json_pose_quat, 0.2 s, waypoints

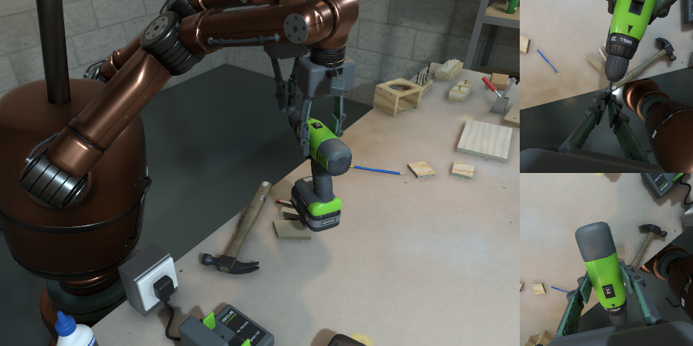R 670 -247 265, -1 5 -100, -97 -26 0, 56. L 627 -82 280, 1 0 -100, -97 -26 -1, 11. Camera 484 -984 722, 6 81 -58, 100 -10 -2
{"right": {"position": [0.670, -0.247, 0.265], "rotation": [0.015, -0.794, 0.607, 0.018], "gripper": 0.056}, "left": {"position": [0.627, -0.082, 0.280], "rotation": [0.001, -0.793, 0.610, -0.004], "gripper": 0.011}}

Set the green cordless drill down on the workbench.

{"right": {"position": [0.669, -0.247, 0.271], "rotation": [0.016, -0.794, 0.607, 0.019], "gripper": 0.047}, "left": {"position": [0.626, -0.084, 0.281], "rotation": [0.002, -0.793, 0.610, -0.005], "gripper": 0.000}}
